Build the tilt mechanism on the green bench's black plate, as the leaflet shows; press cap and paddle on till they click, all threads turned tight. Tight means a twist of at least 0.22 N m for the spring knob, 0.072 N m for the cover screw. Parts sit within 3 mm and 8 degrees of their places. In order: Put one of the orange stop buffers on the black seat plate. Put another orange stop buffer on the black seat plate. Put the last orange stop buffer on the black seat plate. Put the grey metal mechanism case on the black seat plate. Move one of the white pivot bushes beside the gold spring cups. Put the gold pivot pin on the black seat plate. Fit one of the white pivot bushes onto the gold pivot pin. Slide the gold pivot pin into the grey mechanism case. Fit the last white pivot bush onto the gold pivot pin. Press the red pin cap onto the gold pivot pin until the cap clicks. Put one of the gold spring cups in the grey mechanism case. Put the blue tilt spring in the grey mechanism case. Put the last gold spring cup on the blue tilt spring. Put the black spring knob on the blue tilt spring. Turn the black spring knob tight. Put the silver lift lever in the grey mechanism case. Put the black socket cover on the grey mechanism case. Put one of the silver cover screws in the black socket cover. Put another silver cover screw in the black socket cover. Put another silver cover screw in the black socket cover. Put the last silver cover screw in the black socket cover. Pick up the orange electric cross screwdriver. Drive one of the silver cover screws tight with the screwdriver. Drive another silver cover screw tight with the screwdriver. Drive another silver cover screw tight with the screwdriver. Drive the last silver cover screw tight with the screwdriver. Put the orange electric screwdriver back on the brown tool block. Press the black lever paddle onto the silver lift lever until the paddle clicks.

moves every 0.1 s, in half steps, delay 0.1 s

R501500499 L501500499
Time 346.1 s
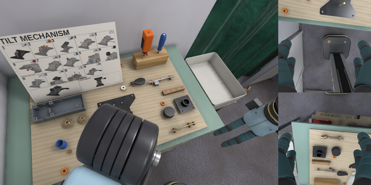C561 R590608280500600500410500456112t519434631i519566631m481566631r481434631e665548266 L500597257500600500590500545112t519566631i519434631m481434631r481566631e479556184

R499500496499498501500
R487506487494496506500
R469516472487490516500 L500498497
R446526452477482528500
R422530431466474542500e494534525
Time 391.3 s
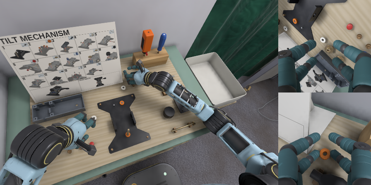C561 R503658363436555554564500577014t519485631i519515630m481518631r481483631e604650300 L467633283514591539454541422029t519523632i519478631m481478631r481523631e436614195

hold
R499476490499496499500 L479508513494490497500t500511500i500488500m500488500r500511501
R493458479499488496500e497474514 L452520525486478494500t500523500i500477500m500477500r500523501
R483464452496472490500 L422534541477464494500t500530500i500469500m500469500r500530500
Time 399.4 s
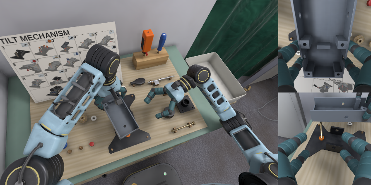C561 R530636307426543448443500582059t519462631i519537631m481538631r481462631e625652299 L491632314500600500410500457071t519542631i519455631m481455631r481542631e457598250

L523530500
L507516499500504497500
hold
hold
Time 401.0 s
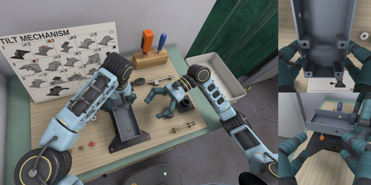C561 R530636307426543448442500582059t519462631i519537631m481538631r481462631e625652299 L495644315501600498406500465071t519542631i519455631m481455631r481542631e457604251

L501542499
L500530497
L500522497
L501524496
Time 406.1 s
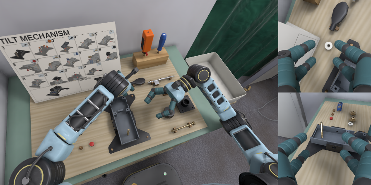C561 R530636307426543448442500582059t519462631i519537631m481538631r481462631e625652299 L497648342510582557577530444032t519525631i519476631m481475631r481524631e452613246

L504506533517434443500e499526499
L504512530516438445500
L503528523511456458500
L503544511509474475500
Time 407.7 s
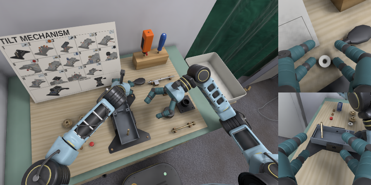C561 R530636307426543448442500582059t519462631i519537631m481538631r481462631e624653299 L497663348512571570599500483032t519525631i519476631m481475631r481524631e451625244

L501498499t500496500i500505500m500505500r500495500
hold
Lt500496500i500505500m500505500r500495500
Lt500496500i500505500m500505500r500495500
Lt500496500m500504500
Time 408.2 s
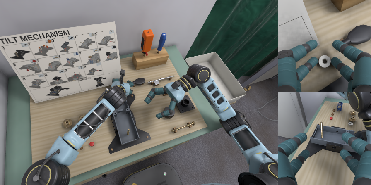C561 R530636307426543448442500582059t519462631i519537631m481538631r481462631e624653299 L497663348512571570599500483024t519520631i519481631m481480631r481519631e451625244

Lt500499500i500502499m500502499r500498499
Lt500498499i500505498m500506498r500494498
Li500505498
Lt500497499i500506498m500508498r500492498
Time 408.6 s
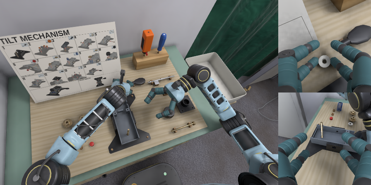C561 R530636307426543448442500582059t519462631i519537631m481538631r481462631e624653299 L497663348512571570599500483016t519517630i519485630m481482631r481518631e451625244

Li500504499
Lr500493498
Li500501500
L501496499
L501478499
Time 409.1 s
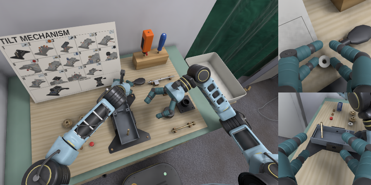C561 R530636307426543448442500582059t519462631i519537631m481538631r481462631e624653299 L497663348512571570599500483009t519515630i519490629m481482631r481517631e451625244

L501460499e500480503
L500462497e499480501
hold
hold
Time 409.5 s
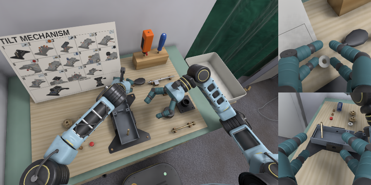C561 R530636307426543448442500582059t519462631i519537631m481538631r481462631e625652299 L498658348512571570599500483009t519515630i519490629m481482631r481517631e451622245

hold
hold
L494476494500498500500
L483458489497490500500
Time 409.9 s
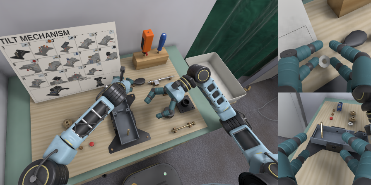C561 R530636307426543448442500582059t519462631i519537631m481538631r481462631e625652299 L497657348512571570599500484009t519515630i519490629m481482631r481517631e451622244

L451462473494474500500
L418484457490456499500
L394502445490444499500e470490459
L384512440492438500500e470490456
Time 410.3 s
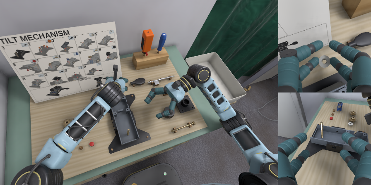C561 R530636307426542448442500582059t519462631i519537631m481538631r481462631e625652299 L482653341494574567600499510009t519515630i519490629m481482631r481517631e447619240

L383514439496438501500
L383514439499436501500
L386514442503438503500
L391514445506440506500
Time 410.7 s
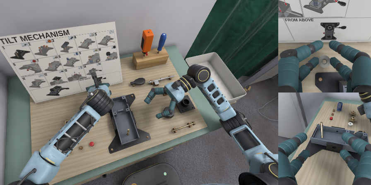C561 R530636307426543448442500582059t519462631i519537631m481538631r481462631e625652299 L464655332473574561591499542009t519515630i519490629m481482631r481517631e442619231

L408514453507450507500e487504470
L429516463507462504500e490500476
L458520477506476503500
R501500499 L479524487
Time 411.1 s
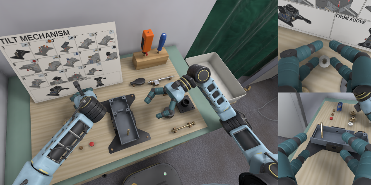C561 R530636307426543448442500582059t519462631i519537631m481538631r481462631e625652299 L450658325456571555578499563009t519515630i519490629m481482631r481517631e440620226

L492528494
L497528497
L500518497
hold
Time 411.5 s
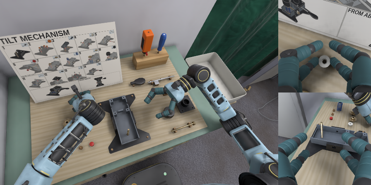C561 R530636307426543448442500582059t519462631i519537631m481538631r481462631e625652299 L449663324455571555577499564009t519515630i519490629m481482631r481517631e440621225

hold
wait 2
Lt500503501i500496501m500504499r500497499
Lt500507502i500490502m500497500r500503500
Lt500510501i500486502m500493500r500508500
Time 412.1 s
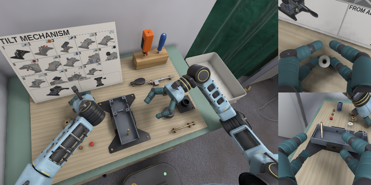C561 R530636307426543448442500582059t519462631i519537631m481538631r481462631e625652299 L449663324455571555577499564015t519518631i519486630m481481631r481518631e440621225

Li500488502m500492500r500508500
Li500492501
Lm500498500
Lr500501500
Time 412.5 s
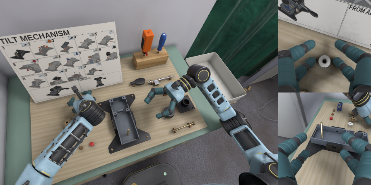C561 R530636307426543448442500582059t519462631i519537631m481538631r481462631e625652299 L449663324455571555577499564035t519525631i519474631m481474631r481526631e440621225

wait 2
L501500499
R501500499e499498499 Le503496506
Re501492496 Le503492506
Re503488492 Le503486506
Re504482490 L501500499e504482504
Re506478489 Le504478504
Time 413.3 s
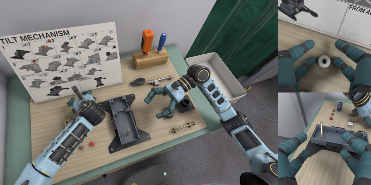C561 R530636307426542448442500582059t519462631i519537631m481538631r481462631e625650298 L449663324455571555577499564035t519525631i519474631m481474631r481526631e440619225

R501502499e507474487 Le504474504
Re507470484 L501500499e506470506
Re507468484 Le506468506
Re507466484 Le506474506
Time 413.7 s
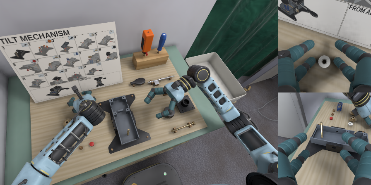C561 R530636307426542448442500582059t519462631i519537631m481538631r481462631e627645295 L449663324455571555577499564035t519525631i519474631m481474631r481526631e441614226

Re506466486 Le507480504
R501498499e503466486 Le508486503
Re503466486 Le510486501
Re501468487 L501498499e510488501
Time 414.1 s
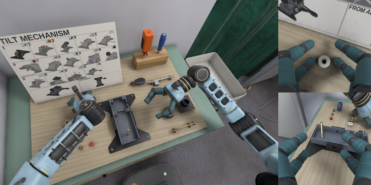C561 R530636307426542448442500582059t519462631i519537631m481538631r481462631e628640292 L449664324455571554577500564035t519525631i519474631m481474631r481526631e442611226

Re501470490 Le510490501
Re500474492 Le508492503
R501498499
Re500486497 L501496499e504494501
